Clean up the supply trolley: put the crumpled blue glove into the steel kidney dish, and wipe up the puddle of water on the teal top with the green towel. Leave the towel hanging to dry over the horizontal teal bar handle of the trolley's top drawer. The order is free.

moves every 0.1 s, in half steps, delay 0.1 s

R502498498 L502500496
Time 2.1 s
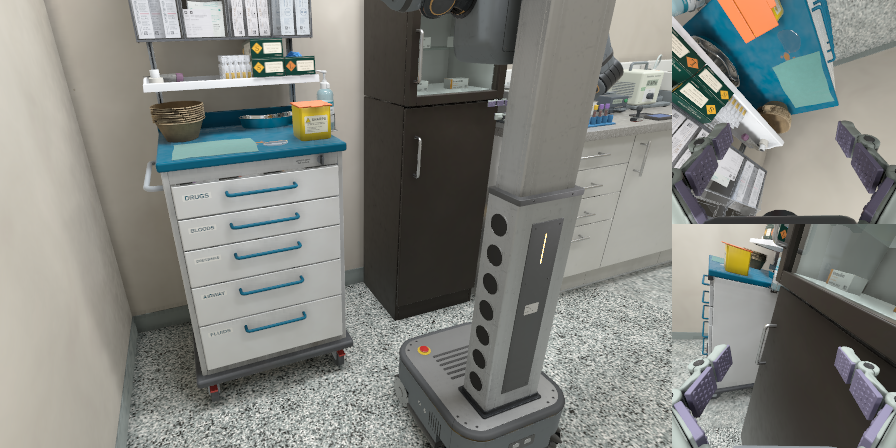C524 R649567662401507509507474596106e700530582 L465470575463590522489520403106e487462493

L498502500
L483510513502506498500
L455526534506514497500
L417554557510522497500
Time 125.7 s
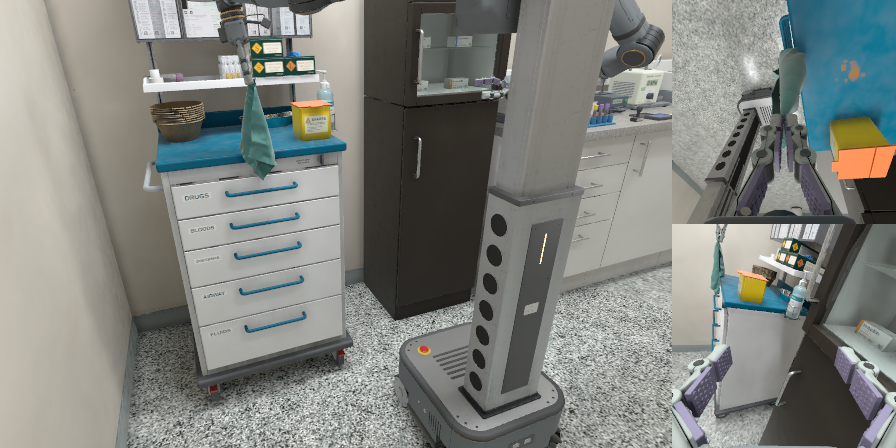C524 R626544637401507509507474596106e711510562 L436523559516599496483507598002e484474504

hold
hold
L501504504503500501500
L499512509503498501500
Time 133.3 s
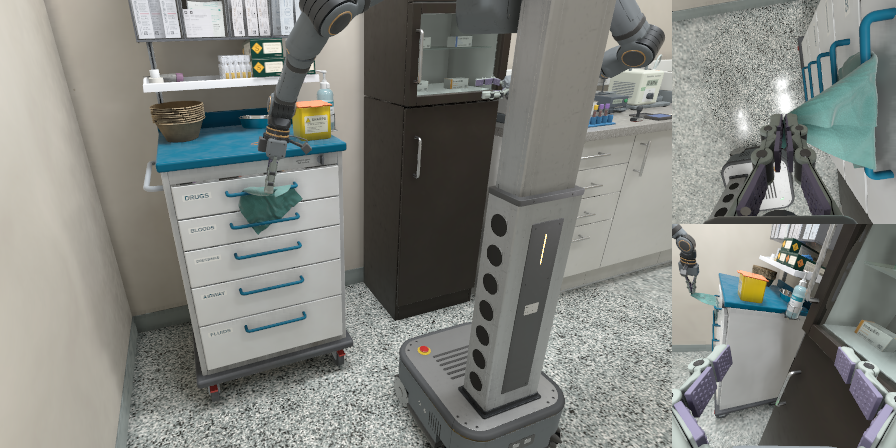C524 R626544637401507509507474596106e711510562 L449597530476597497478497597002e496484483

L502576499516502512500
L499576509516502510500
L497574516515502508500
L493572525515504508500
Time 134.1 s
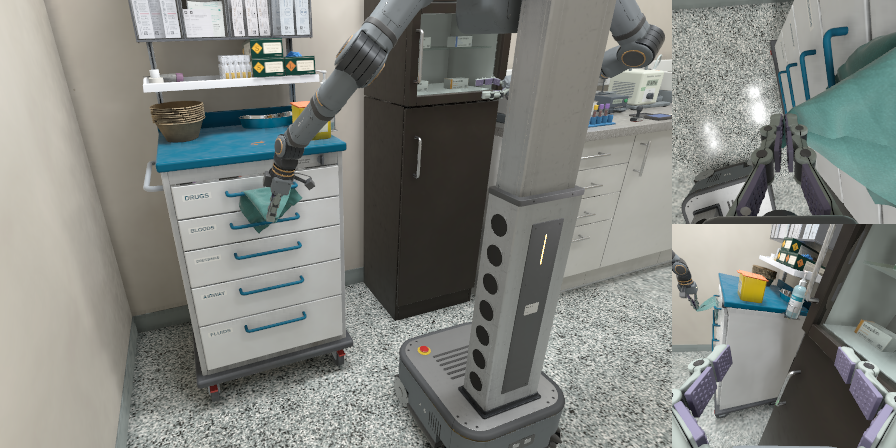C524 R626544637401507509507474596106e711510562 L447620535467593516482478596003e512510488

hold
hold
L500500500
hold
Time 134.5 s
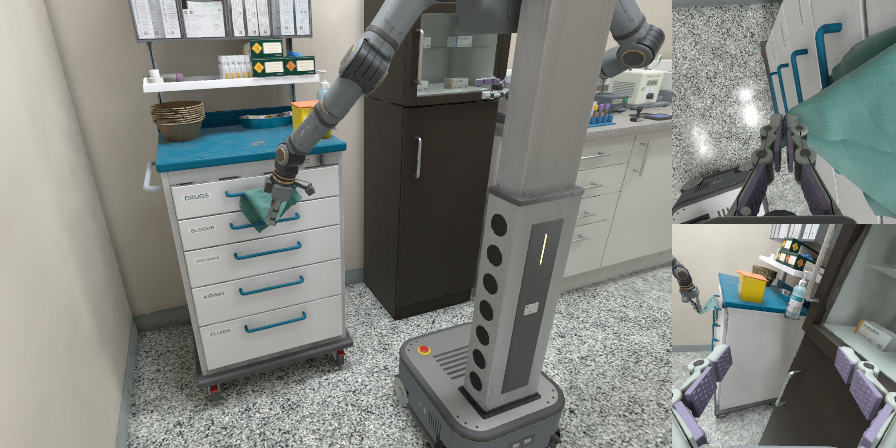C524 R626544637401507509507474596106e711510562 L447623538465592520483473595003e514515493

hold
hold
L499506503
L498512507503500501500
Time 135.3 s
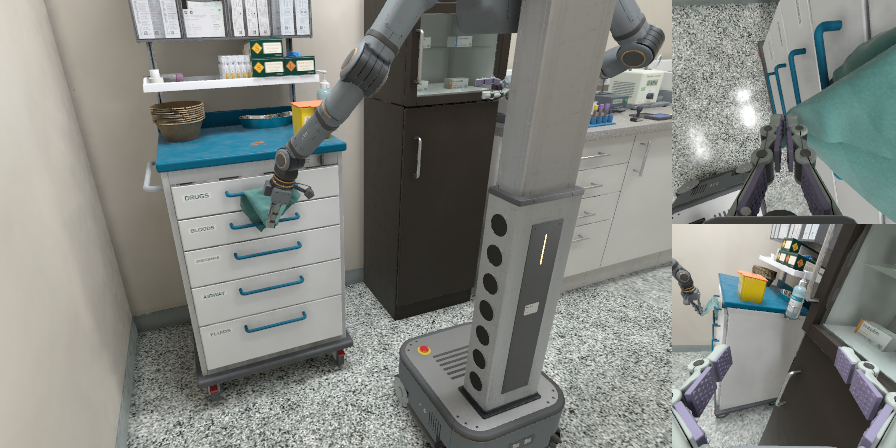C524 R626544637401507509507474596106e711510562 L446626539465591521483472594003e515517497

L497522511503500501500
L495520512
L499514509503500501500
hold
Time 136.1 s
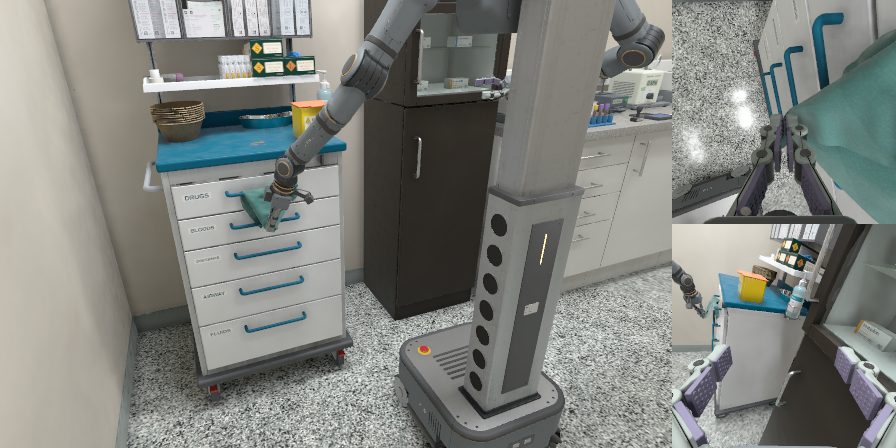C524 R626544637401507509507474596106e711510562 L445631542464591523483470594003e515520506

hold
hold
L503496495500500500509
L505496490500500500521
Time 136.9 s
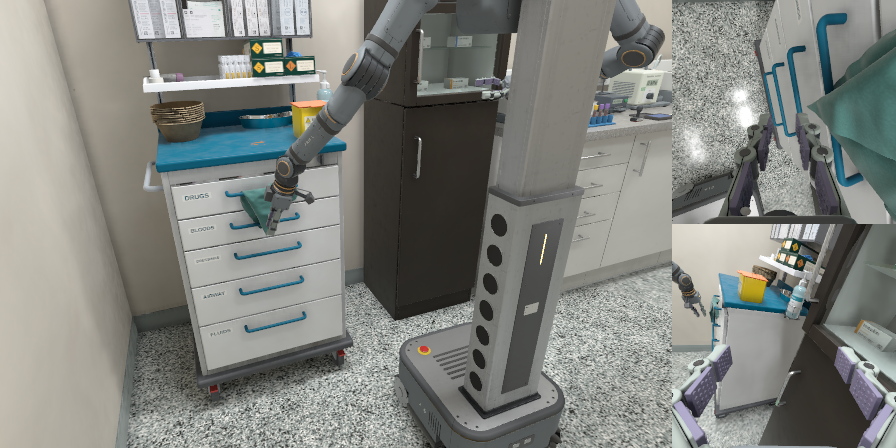C524 R626544637401507509507474596106e711510562 L446630540464591523483470594026e516519503

L515460481
L518452479495500497506
L519446481491504499500
L520440483487512498504
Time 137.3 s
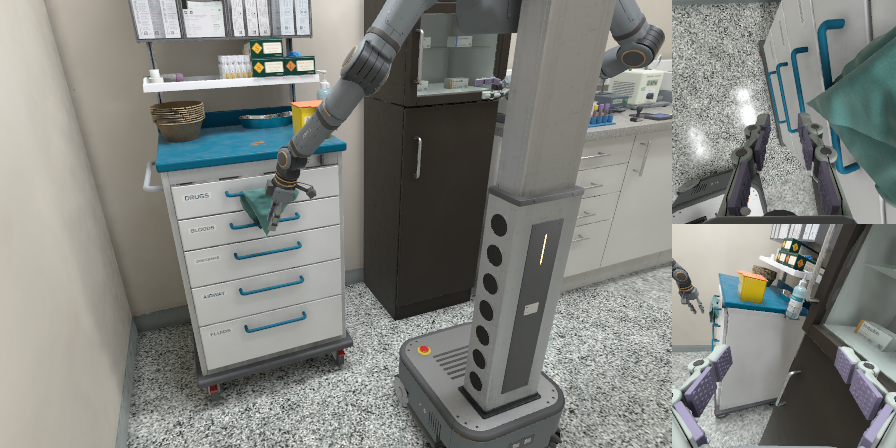C524 R626544637401507509507474596106e711510562 L448625538465591521483471594031e515516493

L517434488483520499500
L516430493477528499503
L515430495474532498500
L514432498474532498500
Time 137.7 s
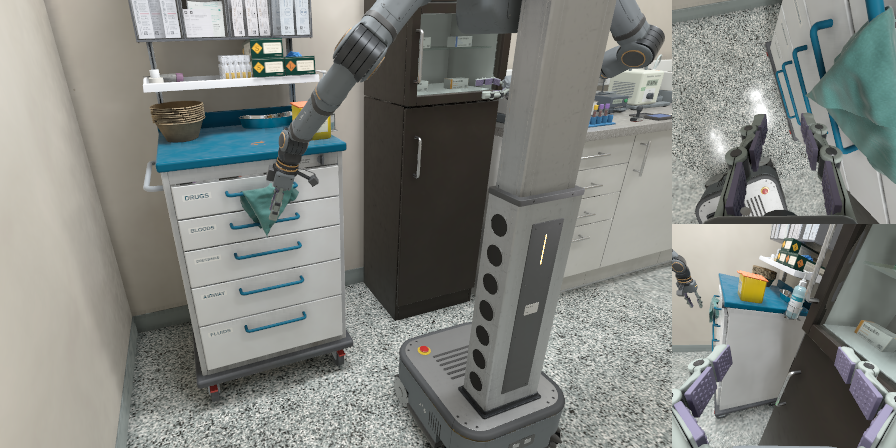C524 R626544637401507509507474596106e711510562 L450615535467593516491480598038e512507484

L511442496477528499500
L510454497483522499500
L506472498489514499500
L504486499494506500503
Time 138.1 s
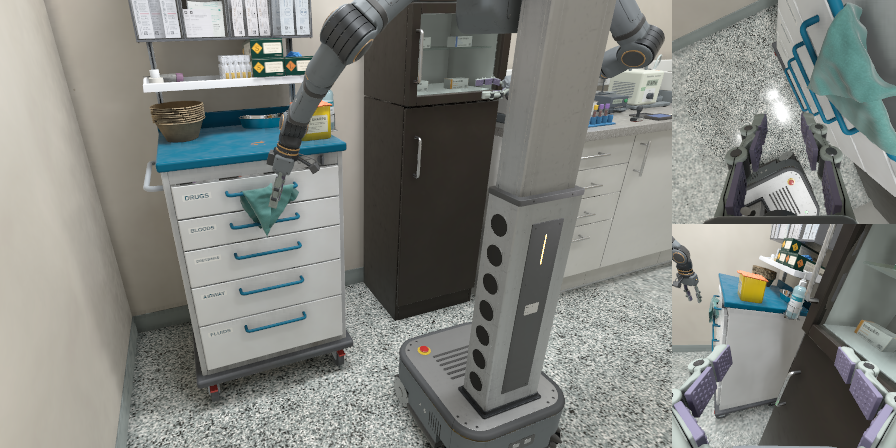C524 R626544637401507509507474596106e711510562 L452605535469595508508494600038e505498481

L502494499497502499503
hold
hold
hold
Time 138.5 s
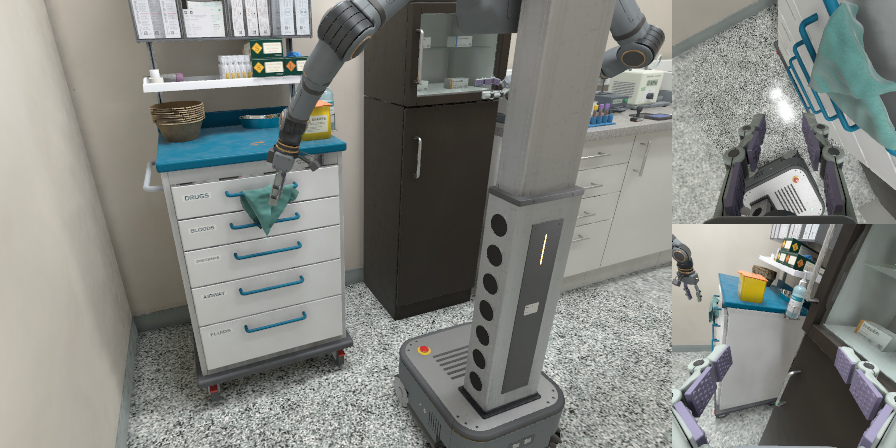C524 R626544637401507509507474596106e711510562 L452604535470595507509496599041e504496481

hold
hold
L501484504496504499500
L499468511489508497503
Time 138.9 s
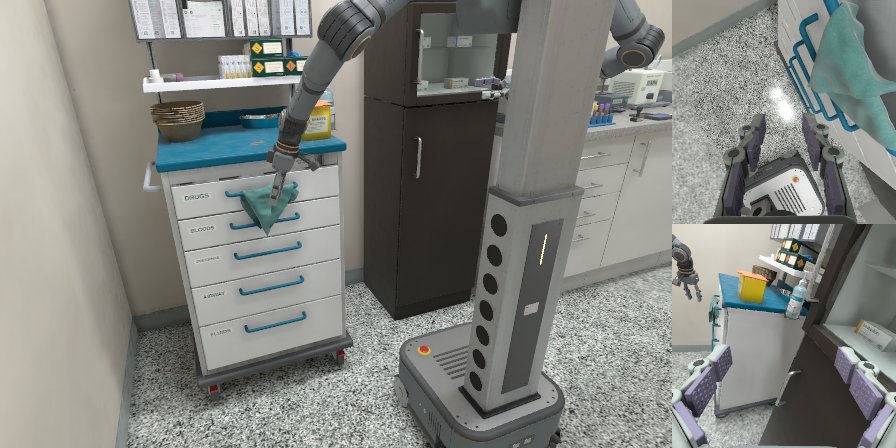C524 R626544637401507509507474596106e711510562 L452604535470595507509496599041e504496481

L498446520480516496500
L496428527473522494506
L493412532466526492500
L493404538463530491503
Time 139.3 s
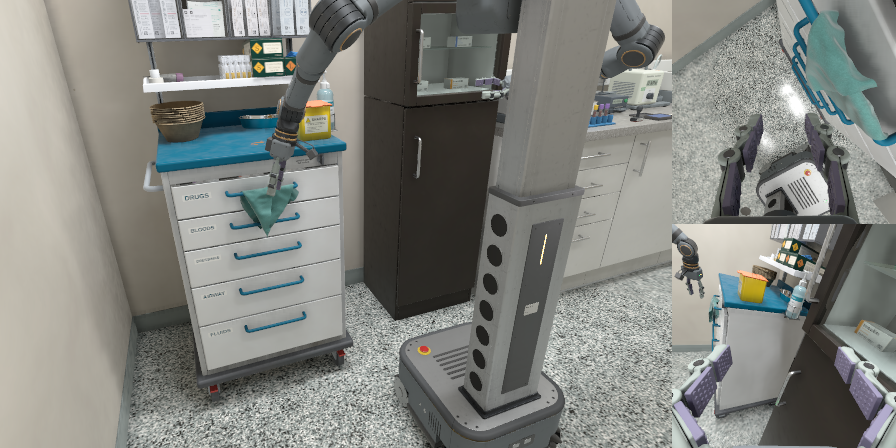C524 R626544637401507509507474596106e711510562 L452596538472596499518506598047e500492483

L491400545466534492500
L490398552470538493503
L485398557475542495500
L483400564480544496500
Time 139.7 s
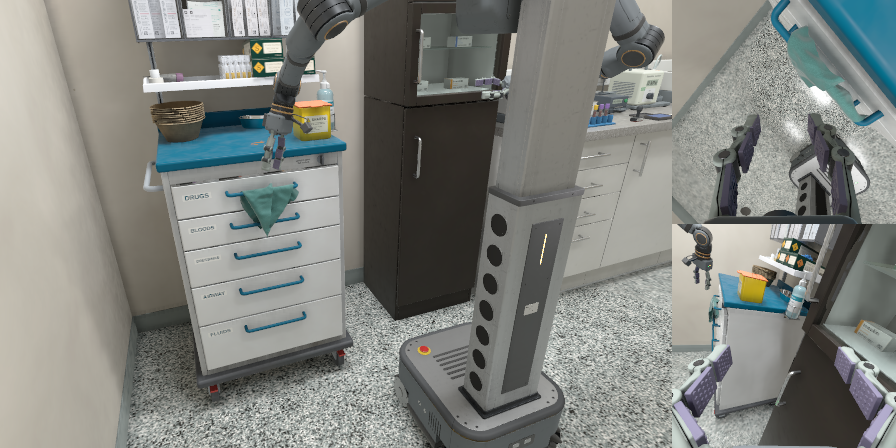C524 R626544637401507509507474596106e711510562 L450581546475596487536522590053e494486488

L478400574486544502500
L473400585493542511503
L468402595504536520500
L466406602513532527500
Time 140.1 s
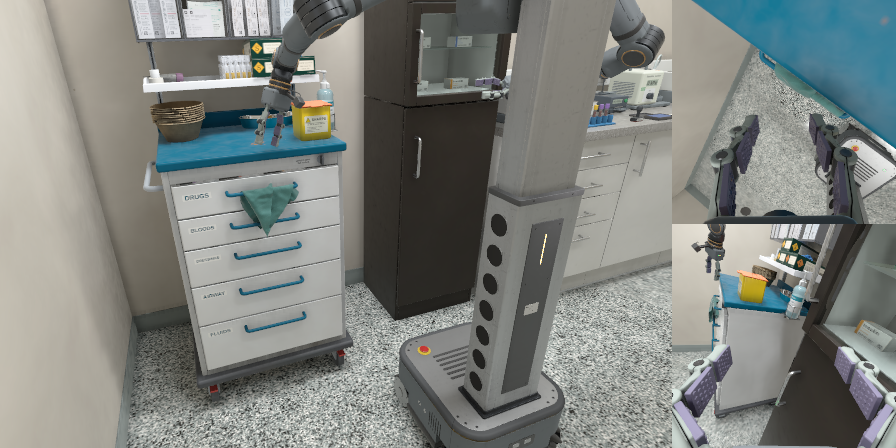C524 R626544637401507509507474596106e711510562 L446565558470594486556529577056e492486493

L466406603519528532500
L471404606523526532500
L475400605523526532500
L483398604525524532503
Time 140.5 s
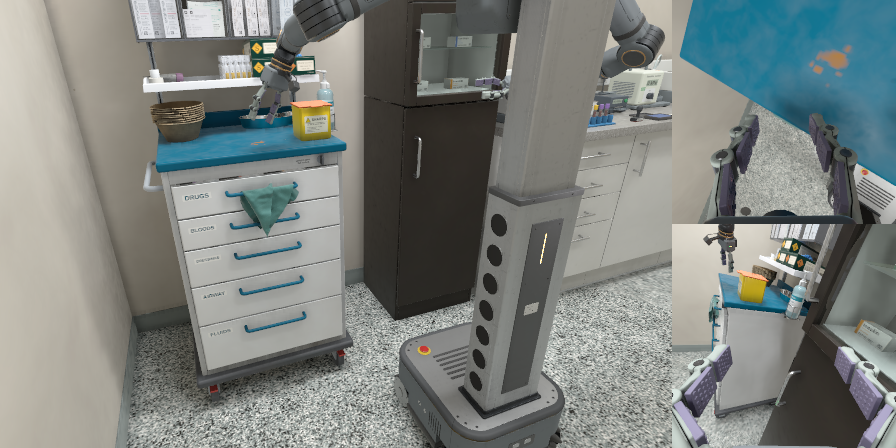C524 R626544637401507509507474596106e711510562 L441550575454589501563532571056e491488497

L492398606525524532500
L502396604527522531505
L513396603528522529500
L522396600530520526500
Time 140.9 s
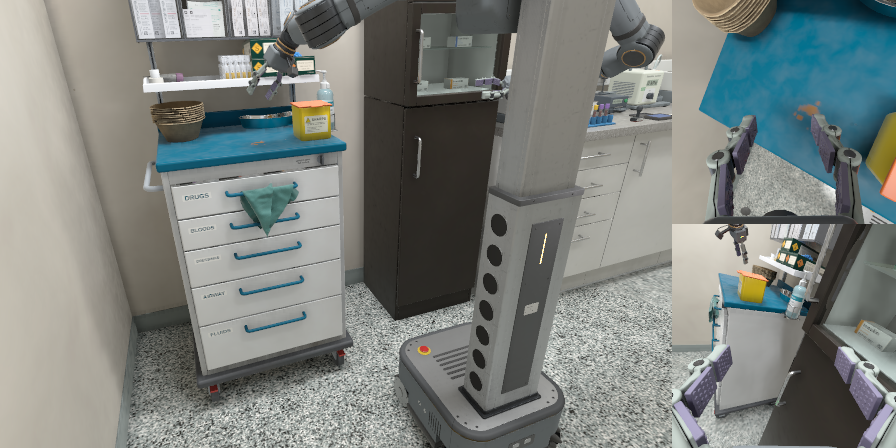C524 R626544637401507509507474596106e711510562 L439534592441579519566533567061e491491501

L534400598530520522500
L545404599531518519500
L557408597532518515500
L566412594533516510504
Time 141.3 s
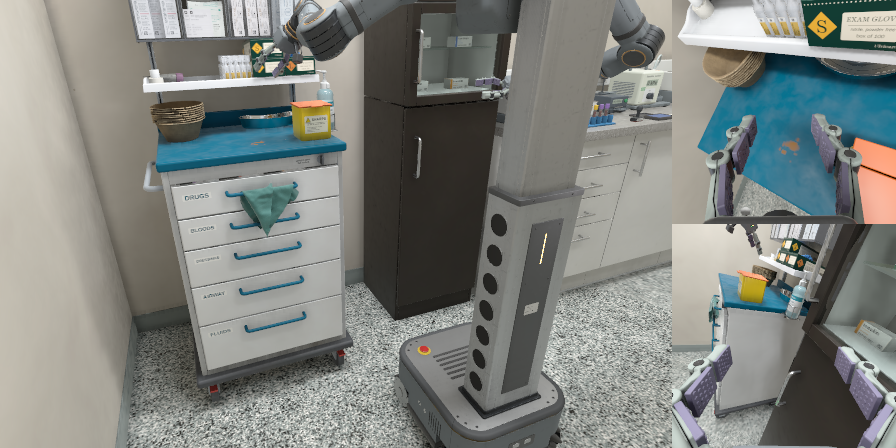C524 R626544637401507509507474596106e711510562 L443521606436568535569531565061e493497507

L578416590532516507500
L587424587532516502505
L595432585532516496500
L602436582531516492500
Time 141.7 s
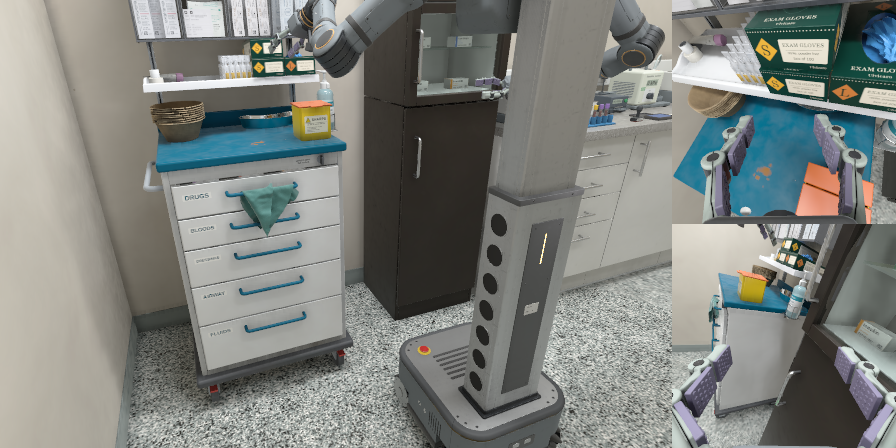C524 R626544637401507509507474596106e711510562 L454508621437558551573523564067e500507518

L607444577530516488500
L606450568527516485500
L592460556521514487500
L572470542517512488500
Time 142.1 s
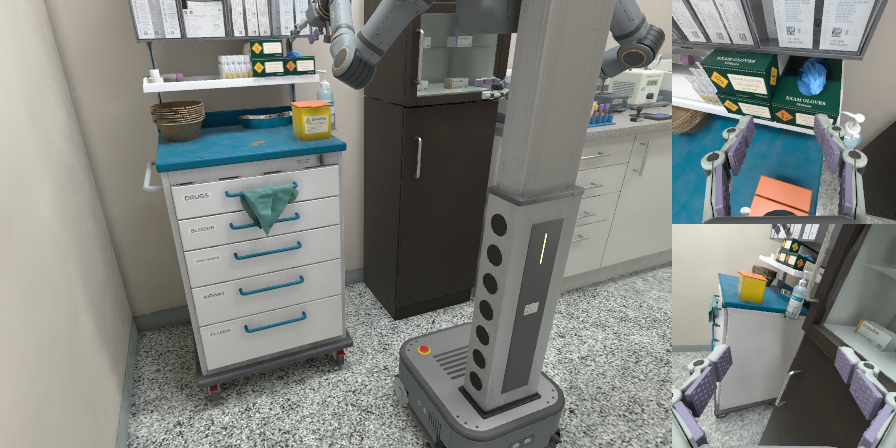C524 R626544637401507509507474596106e711510562 L473498635446552567580507559066e510516531

L546482525
hold
hold
R499498496
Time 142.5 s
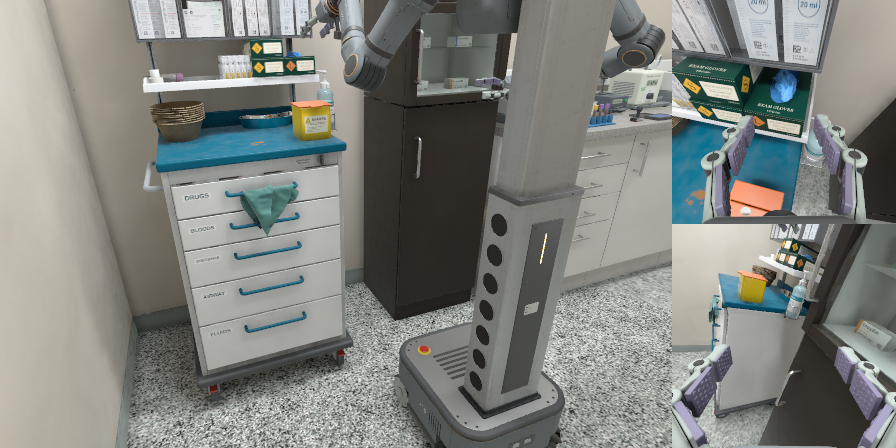C524 R626544637401507509507474596106e711510562 L480495640451550571583501556066e517519538

hold
hold
hold
hold
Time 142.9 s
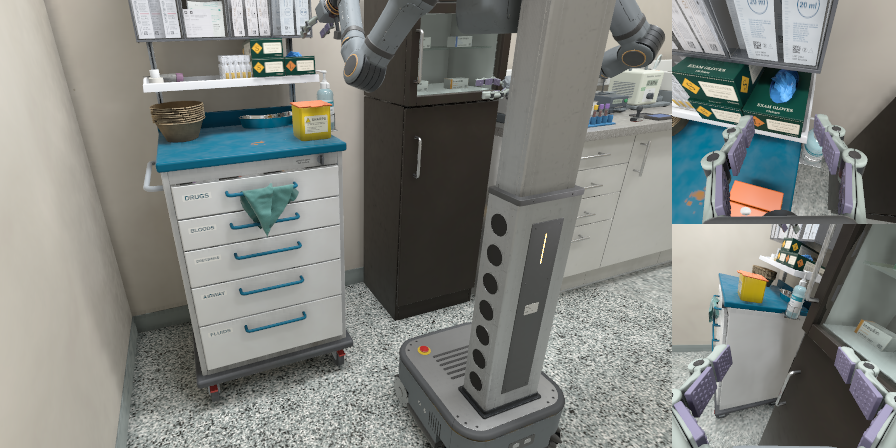C524 R626544637401507509507474596106e711510562 L480495640451550572583500556066e518519538

L499498496
hold
hold
hold
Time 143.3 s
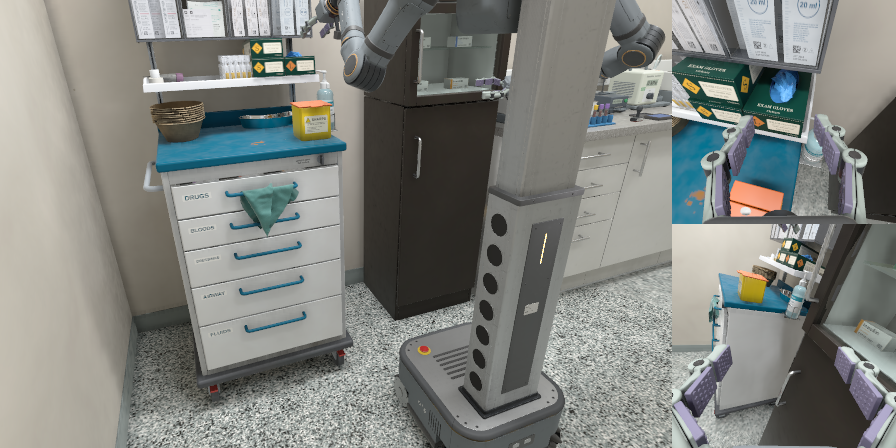C524 R626544637401507509507474596106e711510562 L480495640451550572583500556066e517519538

hold
R501500497
R501506497
R501514497e498518501 Le497508511
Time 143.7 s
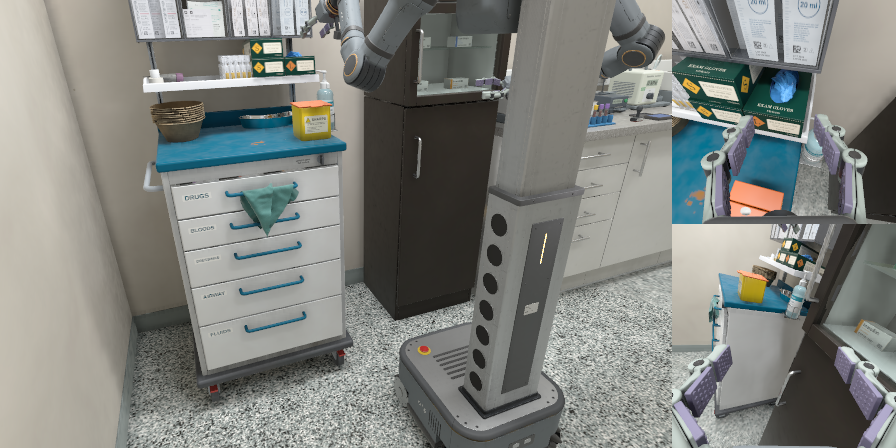C524 R626544637401507509507474596106e711510562 L480495640451550572583500556066e517519538

R499524498e498528501 L499496496e493516517
R499532498e501538502 Le489524525
R499540498e501544502 Le488526529
R501546497e501550502 Le490530533
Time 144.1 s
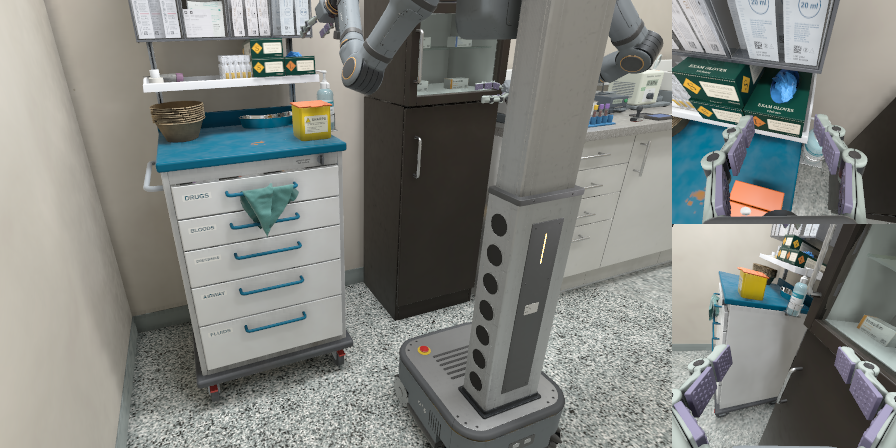C524 R626548637401507509507474596106e710514562 L480495639451550572583500556066e516521539

R501550497e500552500 Le490532535
R501550497e498554501 Le491532537
R501548497e498554501 Le492530534
R499546498e498550501 L499498498e494528533
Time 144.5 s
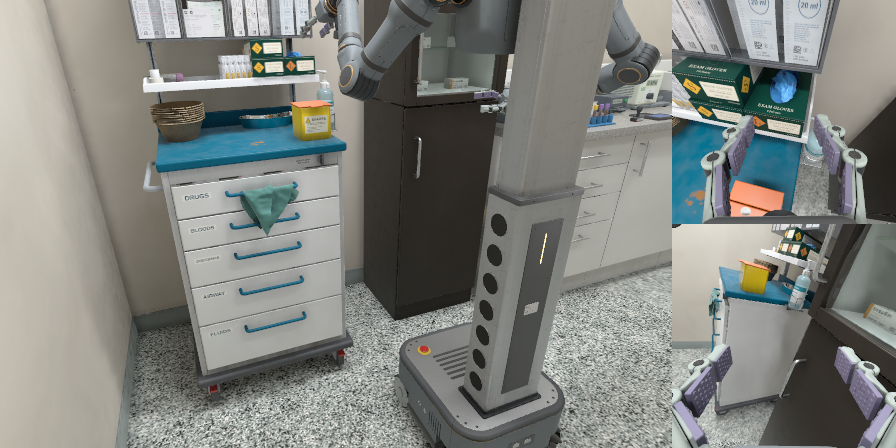C524 R626557637401507509507474596106e711521562 L480495639451550572583500556067e514526544

R499540498e498544501 L499500498e495524529
R499532498e498536501 Le497520524
R501522497e500526500 L501500497
R501514496
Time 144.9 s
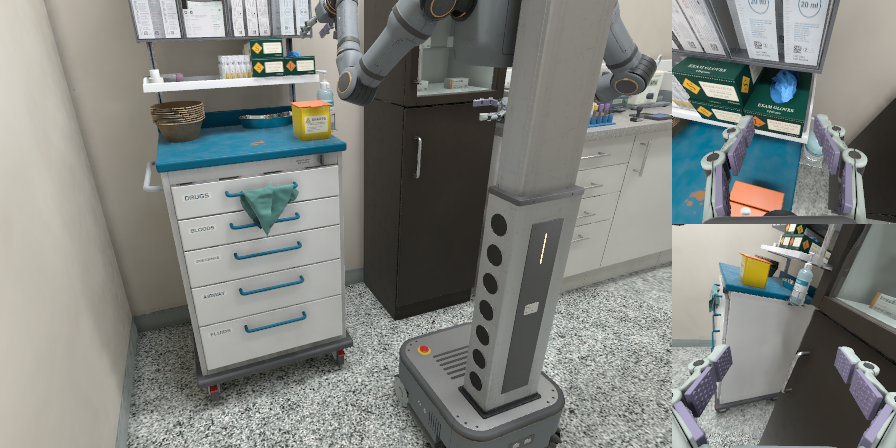C524 R626563638401507509507474596106e711529562 L480495640451550572583500556066e513530548

R501506496
hold
hold
L491510511503500503500
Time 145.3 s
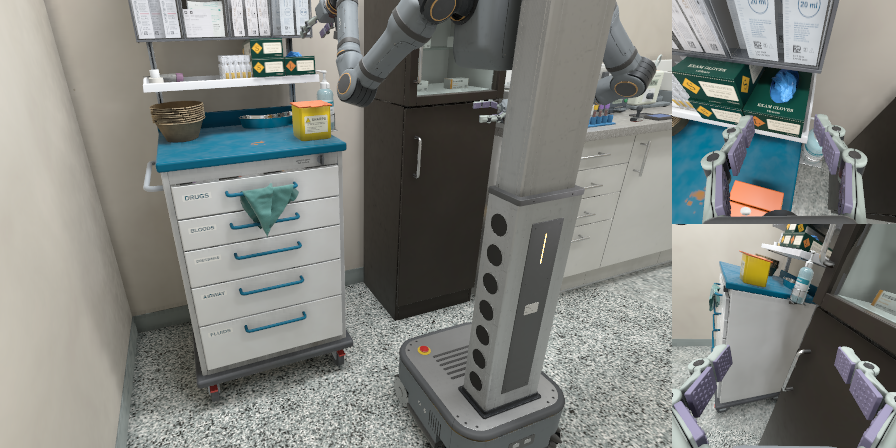C524 R626564637401507509507474596106e711530562 L480495640451550572583500556067e513531550

L482522529508500504500
L470538550513498508500
L462548563516498510500
L459552568516498510500
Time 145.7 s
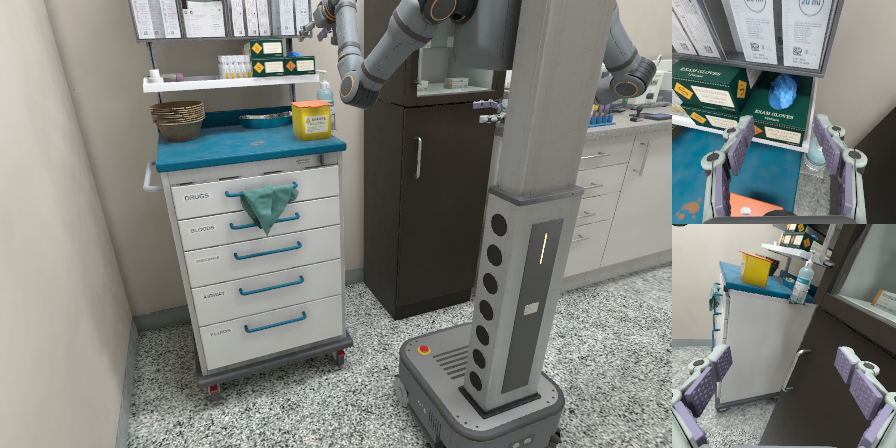C524 R626565637401507509507474596106e711530562 L478498643450547573583500556066e515533550

L459548568514498510500
L461540561
L463530554
L465524549
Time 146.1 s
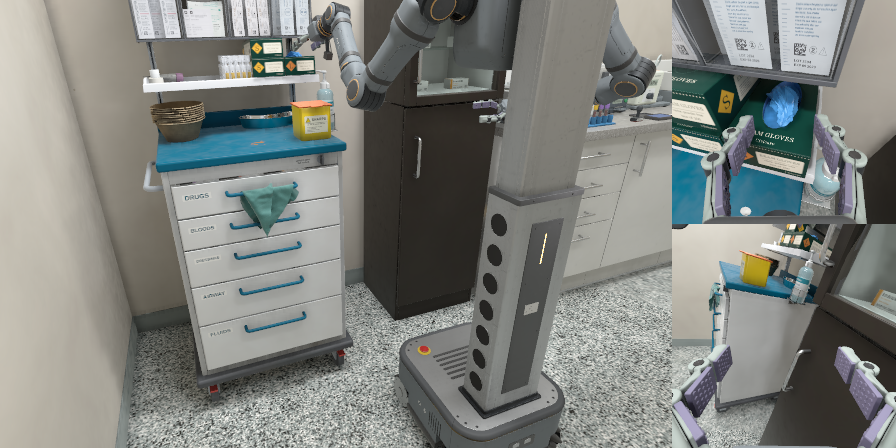C524 R626565637401507509507474596106e711530562 L470506656447539576582500557067e519535551

L467518547503500501500
L468518544
L471514539
L479510526
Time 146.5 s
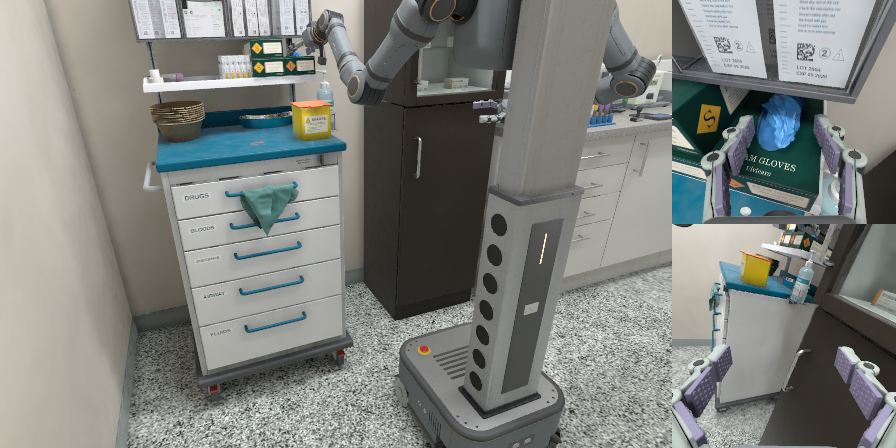C524 R626565637401507509507474596106e711530562 L465510664447538576582500557067e520532556

hold
hold
L499498498500500500460
L499498498500500500460
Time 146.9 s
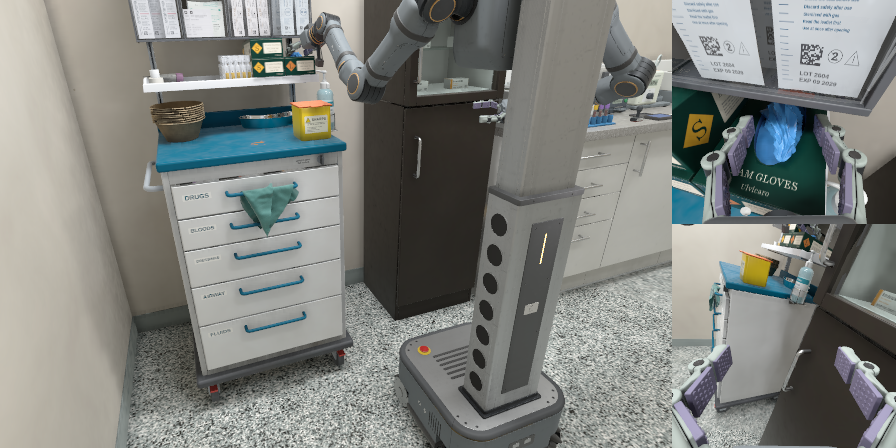C524 R626565637401507509507474596106e711530562 L463511666447537576582500557066e520531558

L499498498500500500460
L499498498500500500460
L499498498502500499460
L499498498502500499466
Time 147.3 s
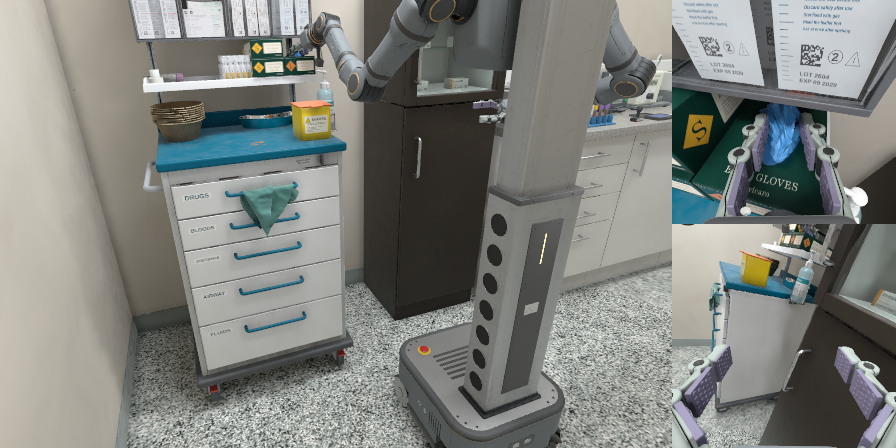C524 R626565637401507509507474596106e711530562 L463511667447538576582500557034e520531558

hold
L501498496500500500500
L501498496
L505488488
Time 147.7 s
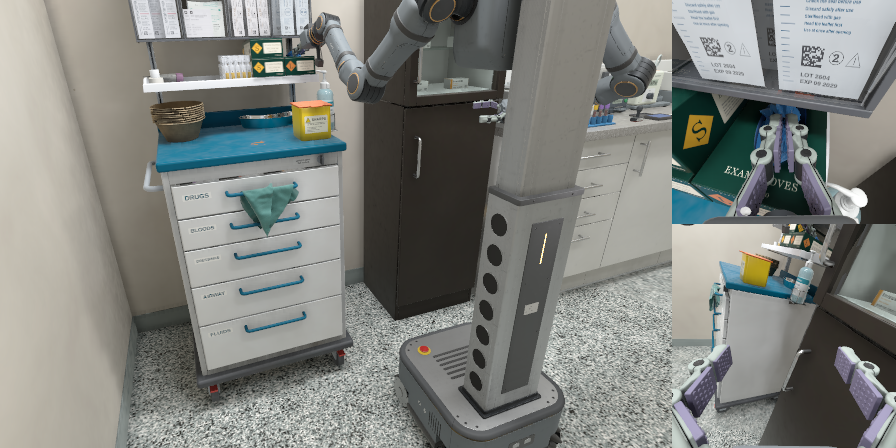C524 R626565637401507509507474596106e711530562 L463511667447537576582500557003e520531558

L512478477
L519468460
L526466443
L532470422
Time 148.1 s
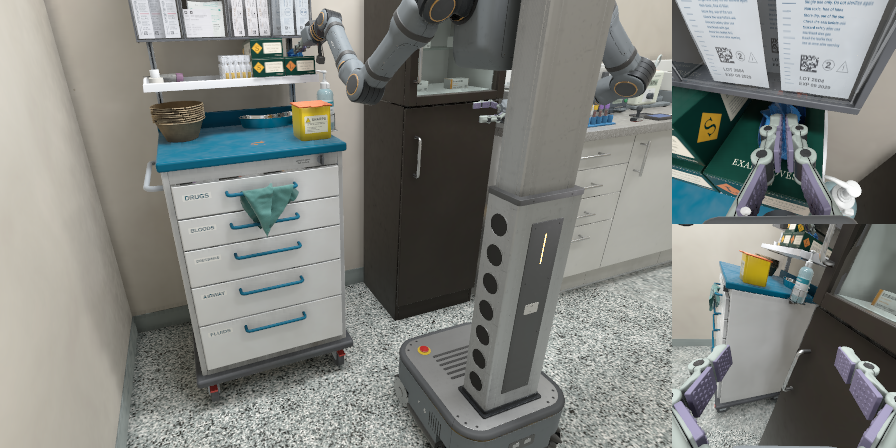C524 R626565637401507509507474596106e711530562 L465508663447537576582500557003e520531557

L537474408
L541480398
L541482398
L538486410
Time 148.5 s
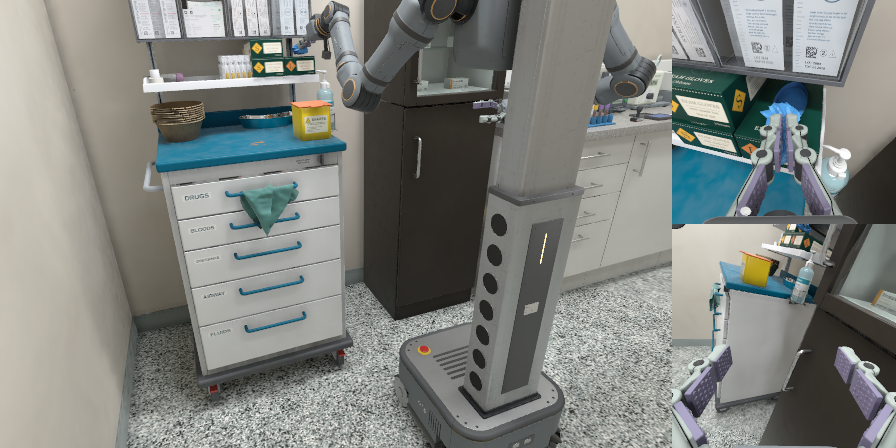C524 R626565637401507509507474596106e711530562 L471504649447537576582500557003e516535547

L532488429
L521492453
hold
hold
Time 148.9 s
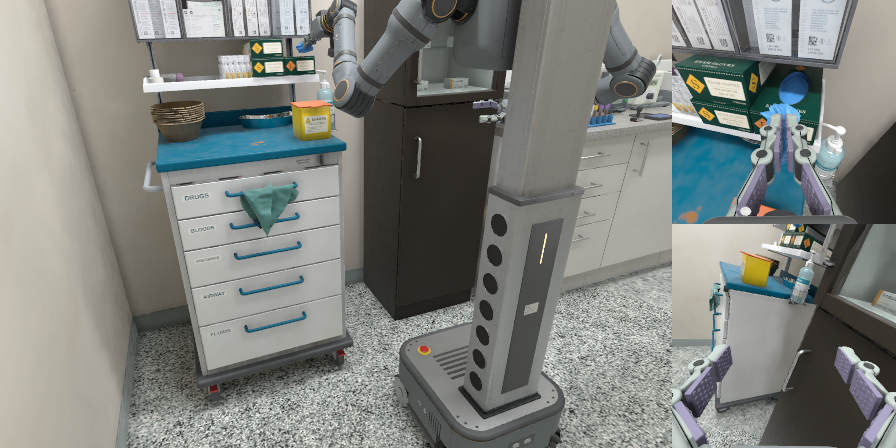C524 R626564637401507509507474596106e711530562 L475502638447537576582500557002e510535535

hold
hold
hold
hold
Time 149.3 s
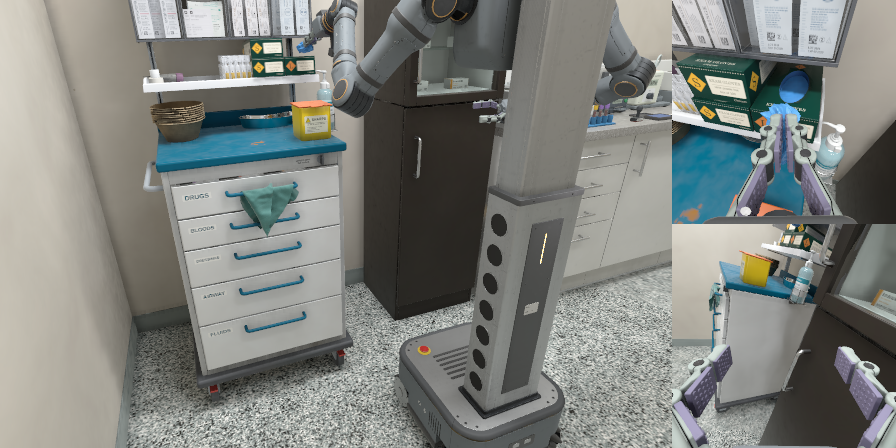C524 R626565637401507509507474596106e711530562 L476502638447537576582500557002e509535534

hold
hold
hold
hold
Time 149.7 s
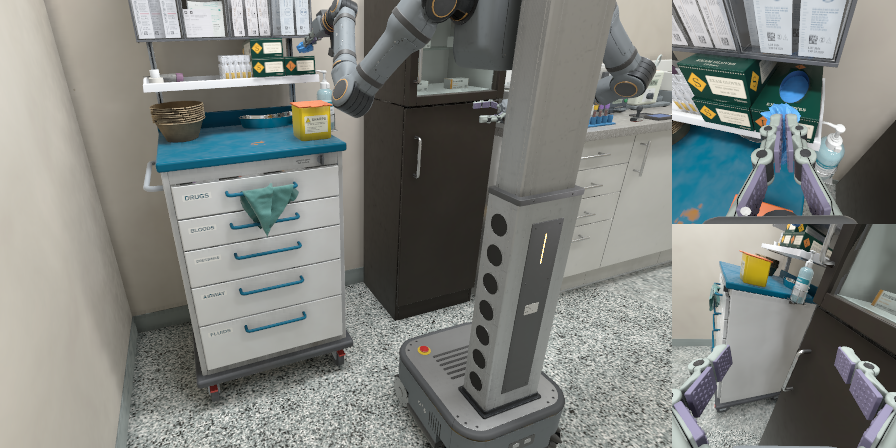C524 R626565637401507509507474596106e711530562 L476502638447537576582500557002e509535534

hold
hold
hold
hold
